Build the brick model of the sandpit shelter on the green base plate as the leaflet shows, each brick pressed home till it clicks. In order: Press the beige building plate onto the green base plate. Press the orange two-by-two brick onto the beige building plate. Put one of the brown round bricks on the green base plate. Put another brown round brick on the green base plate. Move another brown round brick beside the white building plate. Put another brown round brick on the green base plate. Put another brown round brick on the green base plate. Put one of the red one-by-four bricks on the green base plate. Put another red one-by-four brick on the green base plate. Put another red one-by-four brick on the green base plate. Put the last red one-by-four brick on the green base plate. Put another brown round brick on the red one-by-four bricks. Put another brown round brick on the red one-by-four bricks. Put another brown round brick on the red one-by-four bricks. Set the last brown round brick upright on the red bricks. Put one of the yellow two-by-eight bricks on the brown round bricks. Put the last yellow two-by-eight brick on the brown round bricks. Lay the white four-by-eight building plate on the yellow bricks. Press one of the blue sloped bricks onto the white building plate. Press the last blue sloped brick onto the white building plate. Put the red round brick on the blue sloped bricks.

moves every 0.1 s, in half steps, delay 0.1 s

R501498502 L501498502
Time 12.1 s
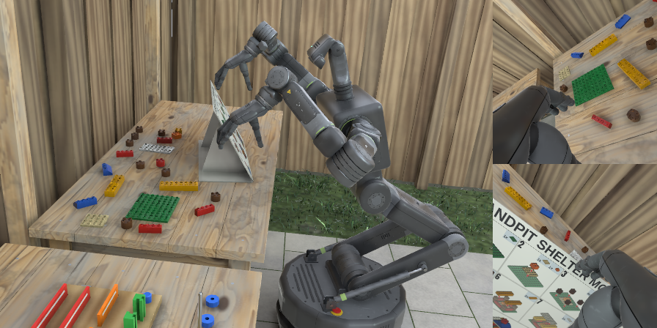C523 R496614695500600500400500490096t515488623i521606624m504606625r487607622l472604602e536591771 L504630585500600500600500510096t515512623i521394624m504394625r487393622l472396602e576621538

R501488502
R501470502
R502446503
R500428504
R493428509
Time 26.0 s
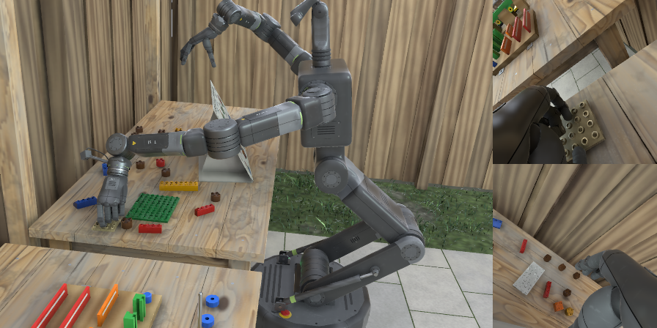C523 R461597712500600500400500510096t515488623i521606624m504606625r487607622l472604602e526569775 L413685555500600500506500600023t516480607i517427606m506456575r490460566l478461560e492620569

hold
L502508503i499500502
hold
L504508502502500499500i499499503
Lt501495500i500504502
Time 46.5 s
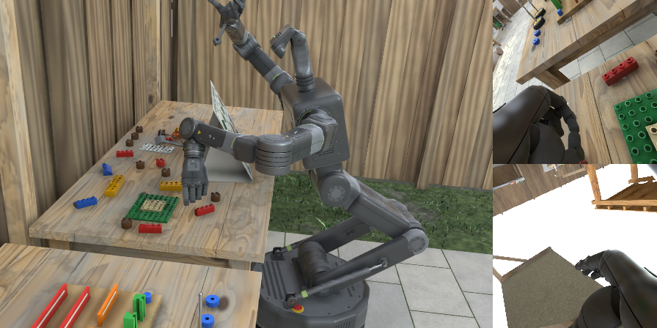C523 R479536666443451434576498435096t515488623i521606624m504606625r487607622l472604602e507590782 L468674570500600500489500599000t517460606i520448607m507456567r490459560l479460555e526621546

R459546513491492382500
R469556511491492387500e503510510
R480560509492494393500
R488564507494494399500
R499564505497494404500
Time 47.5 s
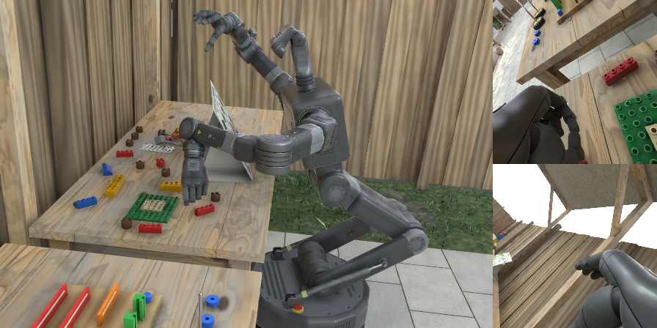C523 R470567669458555428486418445096t515488623i521606624m504606625r487607622l472604602e509594787 L468674570500600500489500599000t517460606i520448607m507456567r490459560l479460555e527621546

R521532504503498454500
R519524505503498461500
R516520504502500471500
R511512503500500481500
R507504500501500490500
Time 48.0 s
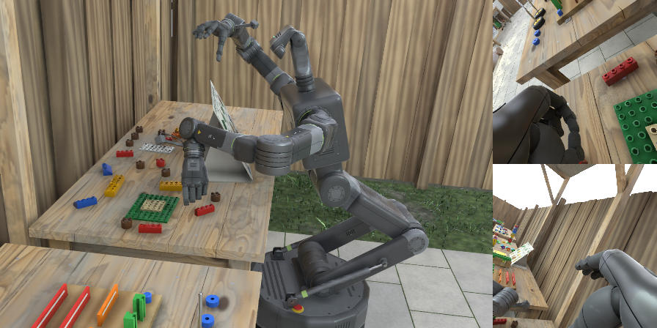C523 R476575670482568429457429444096t515488623i521606624m504606625r487607622l472604602e510594787 L468674570500600500489500599000t517460606i520448607m507456567r490459560l479460555e526621546

hold
R503498501
R503498501500500500500
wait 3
Ri501500500r500487501l500497502
Ri502500500m501500500r500460494l502476507
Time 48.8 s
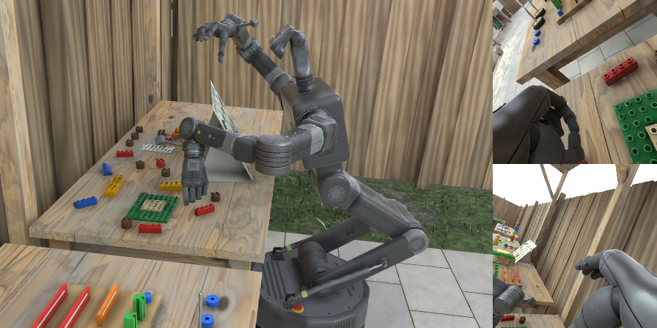C523 R476576670486569429453432444096t515488623i521606624m504606625r487606622l472604602e510594787 L468674570500600500489500599000t517460606i520448607m507456567r490459560l479460555e526621546

Ri502500500m502500500r502440468l506444494
Rm502500500r503451451l507440465
Rr503478455l504464454
Rl501493468
Rr500500492l500501487
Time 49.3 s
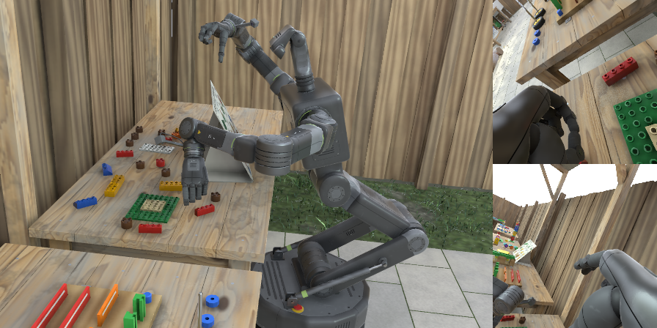C523 R476576670486569429453432444096t515488623i523606624m506606625r490540571l478537568e510594787 L468674570500600500489500599000t517460606i520448607m507456567r490459560l479460555e526621546

Rt500501500i500497501m500499500r500500497l501501495
R497494511502496499500t500506501i500490501m500493500
R488488523506492499500t500511501i500486501m500488500
R476488542512484497500t500514501i501488500m500488500
R468496556517478497500t500512500i501489500m500488500
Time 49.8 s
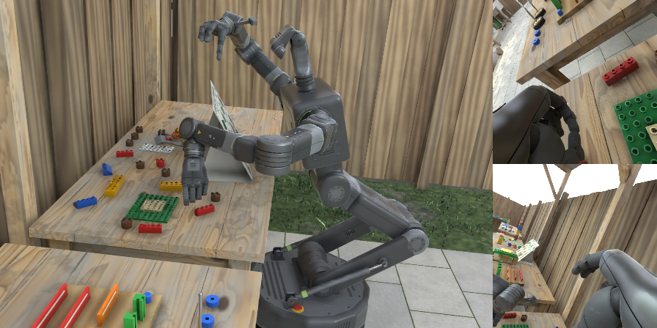C523 R475575673488571430455434440083t515497624i523593626m506597625r490540566l479539560e509595787 L468674570500600500489500599000t517460606i520448607m507456567r490459560l479460555e526621546

R463504566521472497500t500512500i500496500m500488500e475528494
R459510573522468498500t500506500i500496500m500495500e475522489
R459516576524466502500t500505500i500496500m500495500
R458524578524466502500t500504500i500498500m500498500l500500499
R458530578525466504500t500499500m500499500
